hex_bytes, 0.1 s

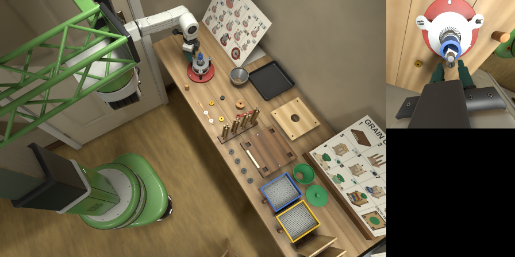R -56 1098 856, 0 100 0, -36 0 -93, 34. Base. Camera 1203, -4 93 37, 100 4 0

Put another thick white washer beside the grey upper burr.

81881C715800800800A3A800800800
